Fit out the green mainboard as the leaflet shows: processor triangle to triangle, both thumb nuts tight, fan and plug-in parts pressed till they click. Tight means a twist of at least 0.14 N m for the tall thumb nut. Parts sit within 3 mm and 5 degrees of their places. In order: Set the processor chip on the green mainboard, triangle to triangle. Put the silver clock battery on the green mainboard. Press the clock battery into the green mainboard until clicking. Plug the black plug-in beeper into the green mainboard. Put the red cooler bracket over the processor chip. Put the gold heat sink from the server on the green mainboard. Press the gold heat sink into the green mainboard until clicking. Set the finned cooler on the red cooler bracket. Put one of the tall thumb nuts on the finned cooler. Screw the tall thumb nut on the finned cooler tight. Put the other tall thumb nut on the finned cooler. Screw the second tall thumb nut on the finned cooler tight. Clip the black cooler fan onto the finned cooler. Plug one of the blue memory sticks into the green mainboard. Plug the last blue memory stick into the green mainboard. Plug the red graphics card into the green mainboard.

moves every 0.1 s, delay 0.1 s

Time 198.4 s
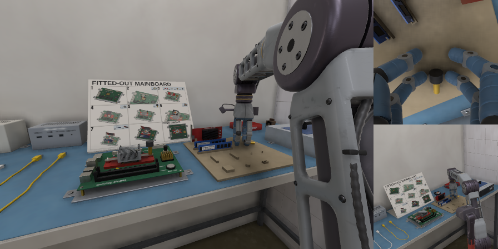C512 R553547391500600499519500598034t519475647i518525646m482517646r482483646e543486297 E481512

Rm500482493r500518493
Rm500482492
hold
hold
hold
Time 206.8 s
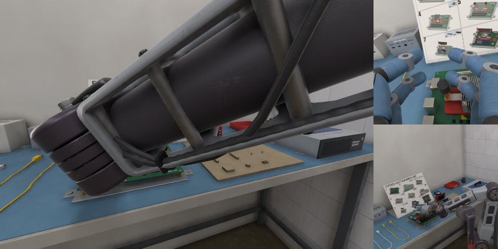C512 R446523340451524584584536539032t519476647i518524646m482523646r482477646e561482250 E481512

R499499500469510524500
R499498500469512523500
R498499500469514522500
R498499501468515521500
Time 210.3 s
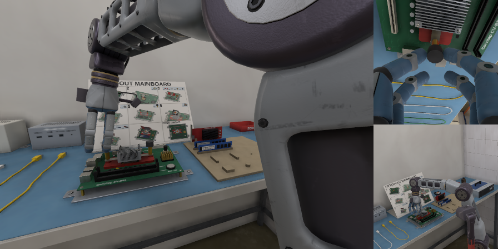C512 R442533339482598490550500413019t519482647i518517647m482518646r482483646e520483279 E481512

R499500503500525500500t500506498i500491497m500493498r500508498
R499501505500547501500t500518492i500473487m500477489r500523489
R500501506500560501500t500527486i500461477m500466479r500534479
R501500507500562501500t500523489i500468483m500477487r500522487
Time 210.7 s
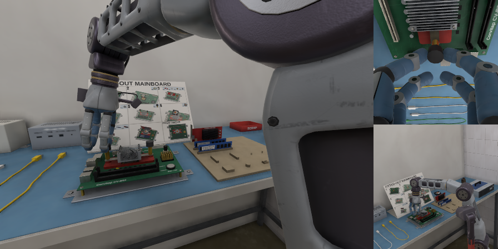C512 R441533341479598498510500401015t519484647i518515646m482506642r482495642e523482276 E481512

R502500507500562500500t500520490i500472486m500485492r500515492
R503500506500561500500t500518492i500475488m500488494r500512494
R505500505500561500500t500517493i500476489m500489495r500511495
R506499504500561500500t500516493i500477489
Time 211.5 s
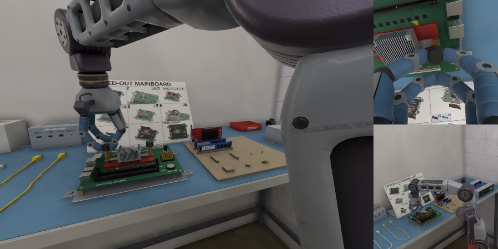C512 R445533346500598521400500503015t518484646i518515646m482506642r482495642e519482275 E481512

R507499497500564500500i500479491
R506500495500564501500i500478490m500490495r500510495
R504500496500549501500t500516493
R502499497500525500500
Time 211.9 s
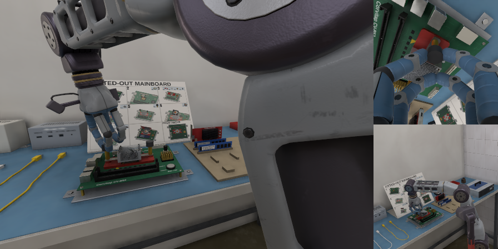C512 R448533344516598514437500578015t518484646i518515646m482506642r482495642e513484279 E481512

hold
hold
R500499500500504500500
R500500497500525500500
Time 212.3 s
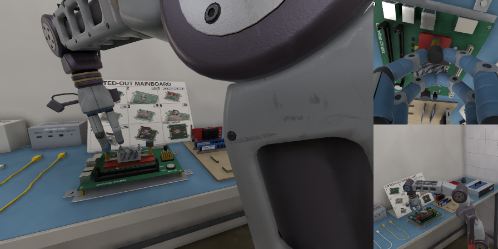C512 R449533344518598511447500585015t518484646i518516646m482506642r482495642e513485280 E481512

R501500495500548501500
R500500493500561501500
R499499493500564501500
R497500493500564500500
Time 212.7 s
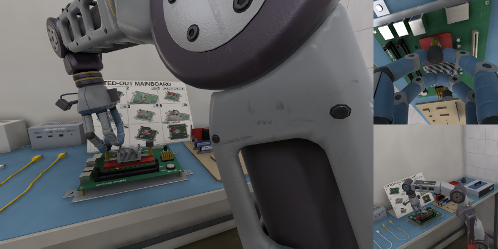C512 R449534341521598499509500600015t518484646i518516646m482506642r482495642e509487284 E481512

R496500493500565500500i499477489
R494500494500565501500t501515493i499477489
R493500495500565501500i499477489
R493500497500564501500i498477489
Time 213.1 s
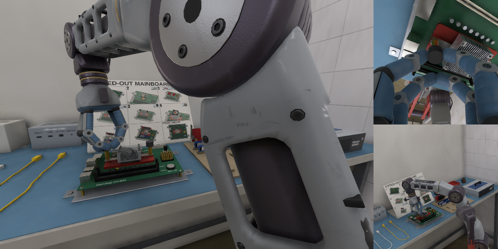C512 R447534338512598483583499556015t518484646i518516646m482506642r482495642e510487286 E481512

R492500499500564501500t500516493i498476489m500489495r500511494
R492500501500564501500i498475488m500488494
R492500502500560501500i498475488r500512494
R495499502500540500500i498475488
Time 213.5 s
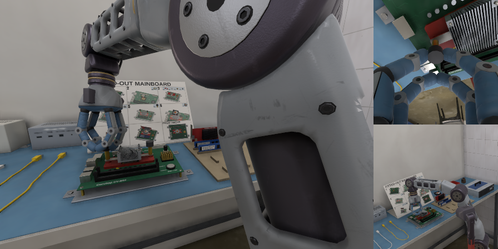C512 R444534338494598480596500471015t518484646i518516646m482506642r482495642e515485284 E481512

R498500501500517500500i498475488
Ri498475488
Ri498475488
Ri498475488r500511494
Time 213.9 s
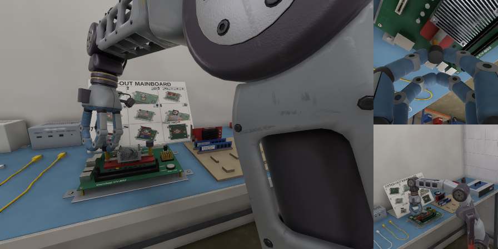C512 R443534338489598482586500448015t518484646i518516646m482506642r482495642e516485283 E481512

R500499500t500508497i499487495m500494497r500506497
Rt500501500i500499500m500499500r500501500
R500498500500499500500t500499500i500501500m500501500r500499500
hold
R501498499500486500500t500499500i500500499m500501500r500499500
R504498498500462500500i500500499
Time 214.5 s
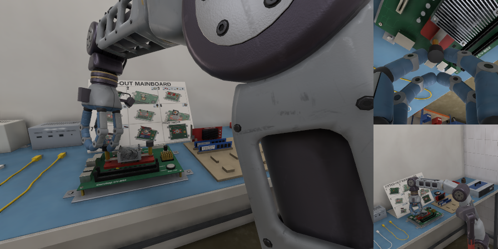C512 R443533338490598481586500450020t518482646i518518647m482508643r482493643e516485283 E481512

R506498499500444500500t500495499i500504499m500505500r500495500
R507499500500437500500t500493500i500507500m500511502r500488502
R508500501500436499500m500512503r500486503
R507500503500435499500t500498500i500503500m500510503r500488503
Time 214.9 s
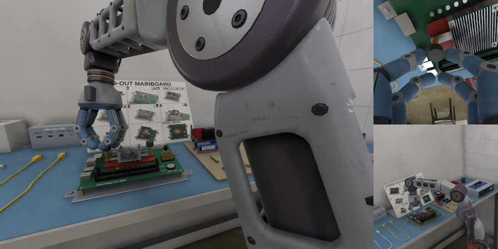C512 R446532338504598480597500522030t518477646i518523646m482515644r482486644e511487286 E481512

R506500504500435499500m500507502r500493502
R505500505499436500500r500496501
R504500506499436499500r500498501
R502500508500436499500i500500501
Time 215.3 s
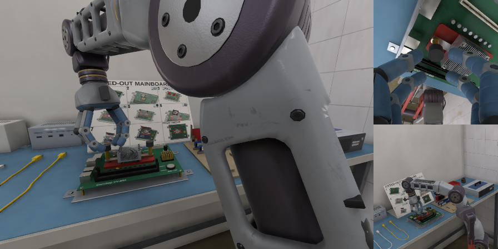C512 R449533340519598491544500590032t518476646i518524646m482523646r482477646e509487285 E481512

R500499507500435500500
R499500508500436500500
R497500507500436500500
R496500506500436500500
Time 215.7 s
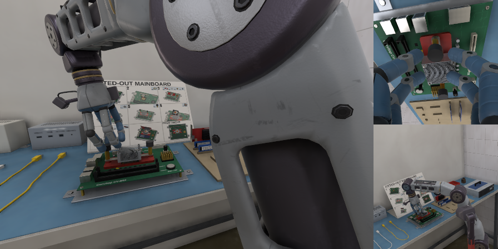C512 R449533343519598509458500591032t518476646i518524647m482523646r482476647e512485280 E481512

R495499505500435500500
R494500504500435500500
R493500502500436500500
R493500500500438500500
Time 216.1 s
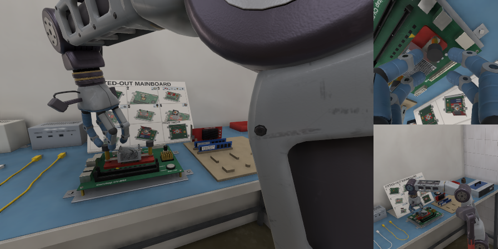C512 R446532346505598520403500524032t518476646i518524647m482523646r482476647e519483275 E481512

R493500499500438500500
R493500498500438500500
R494500496500439500500
R495500495500439500500
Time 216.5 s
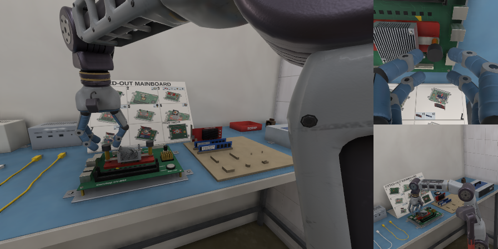C512 R443532345488598517418500443032t518476646i518524647m482523646r482476647e523482273 E481512

R496500494500439500500
R497500494500438500500
R499501493500438500500
R500502493500437500500
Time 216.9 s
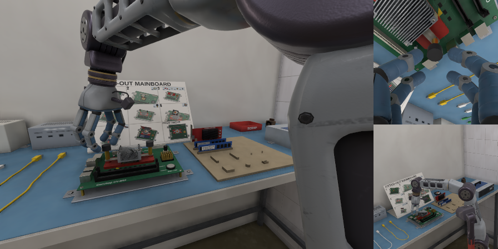C512 R441532342479598502489500401032t518476646i518524647m482523646r482476647e522482276 E481512

R501502493500442500500
R501502496500463500500
R501501498500485500500
hold
